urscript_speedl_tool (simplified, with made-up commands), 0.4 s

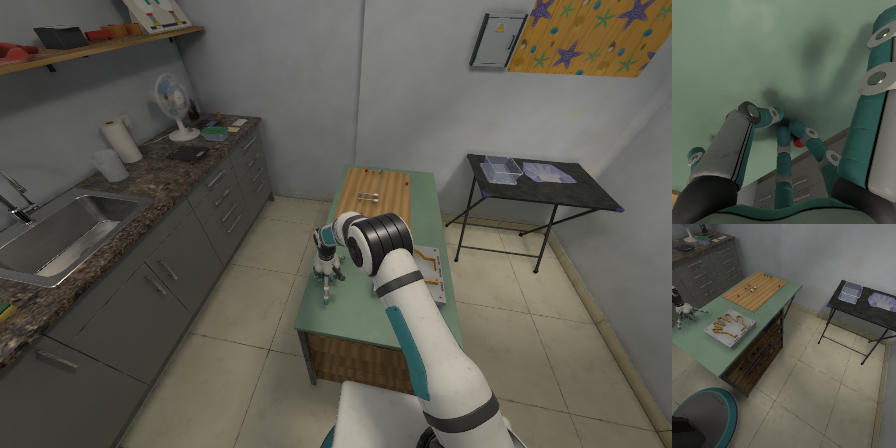R -35 871 573, 0 100 0, -95 0 31, 13, tips 0 -15 146, 112 -37 129, 9 12 147, -9 12 147, -112 -36 130. Base. Head 11 44. Camera 1713, 0 70 72, 100 0 0

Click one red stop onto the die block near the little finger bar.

speedl(in_tool([0.000, 0.001, -0.059, 0.00, 0.00, 0.00]), a=5)
rq_move(201)
set_thumb([0.000, -0.015, 0.001])
set_index([0.000, 0.000, 0.000])
set_middle([0.007, 0.010, 0.000])
set_ring([-0.008, 0.012, 0.000])
set_little([0.000, 0.000, 0.000])
set_base([0.000, 0.000, 0.000])
set_head([0.00, 0.00])
